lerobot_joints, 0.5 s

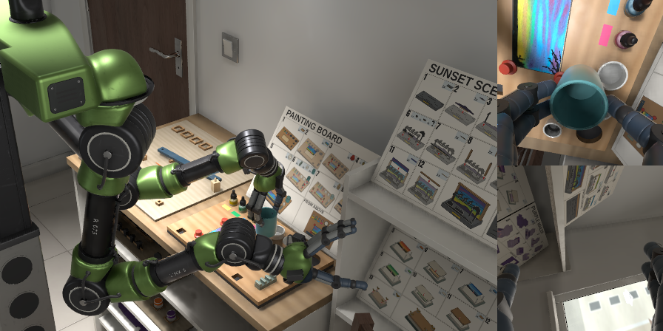R joints 46 -20 141 1 -58 -1, 397 -550 1130, 68 -70 24, -17 17 97, 126, tips 0 -75 146, 12 74 147, -12 74 147. L joints -42 28 88 -28 -89 -137, 541 -128 937, -3 0 -100, 99 12 -3, 47, tips 0 32 145, 12 -32 146, -12 -32 146. Torso joints 621. Base. Camera -433 -1213 1952, 55 66 -51, 77 -64 1
{"right_j1.pos": 46.5, "right_j2.pos": -19.5, "right_j3.pos": 141.3, "right_j4.pos": 0.8, "right_j5.pos": -57.7, "right_j6.pos": -0.6, "right_grip.pos": 100, "right_thumb_x.pos": 0.0, "right_thumb_y.pos": -74.9, "right_thumb_z.pos": 145.6, "right_index_x.pos": 11.5, "right_index_y.pos": 73.7, "right_index_z.pos": 146.7, "right_middle_x.pos": -11.5, "right_middle_y.pos": 73.7, "right_middle_z.pos": 146.7, "left_j1.pos": -42.1, "left_j2.pos": 27.8, "left_j3.pos": 88.0, "left_j4.pos": -28.2, "left_j5.pos": -88.6, "left_j6.pos": -137.3, "left_grip.pos": 38, "left_thumb_x.pos": 0.0, "left_thumb_y.pos": 32.5, "left_thumb_z.pos": 144.8, "left_index_x.pos": 11.5, "left_index_y.pos": -32.2, "left_index_z.pos": 146.5, "left_middle_x.pos": -11.5, "left_middle_y.pos": -32.0, "left_middle_z.pos": 146.5, "t1.pos": 620.9, "forward.pos": 0.0, "left.pos": 0.0, "turn_left.pos": 0.0}

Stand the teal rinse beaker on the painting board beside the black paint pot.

{"right_j1.pos": 46.5, "right_j2.pos": -19.6, "right_j3.pos": 141.4, "right_j4.pos": 0.9, "right_j5.pos": -57.6, "right_j6.pos": -0.7, "right_grip.pos": 100, "right_thumb_x.pos": 0.0, "right_thumb_y.pos": -74.8, "right_thumb_z.pos": 145.6, "right_index_x.pos": 11.5, "right_index_y.pos": 73.6, "right_index_z.pos": 146.8, "right_middle_x.pos": -11.5, "right_middle_y.pos": 73.6, "right_middle_z.pos": 146.8, "left_j1.pos": -47.3, "left_j2.pos": 47.2, "left_j3.pos": 50.6, "left_j4.pos": -31.0, "left_j5.pos": -74.3, "left_j6.pos": -125.2, "left_grip.pos": 26, "left_thumb_x.pos": 0.0, "left_thumb_y.pos": 20.3, "left_thumb_z.pos": 142.6, "left_index_x.pos": 11.5, "left_index_y.pos": -21.2, "left_index_z.pos": 144.5, "left_middle_x.pos": -11.5, "left_middle_y.pos": -21.0, "left_middle_z.pos": 144.5, "t1.pos": 620.9, "forward.pos": 0.1, "left.pos": -0.1, "turn_left.pos": 0.0}
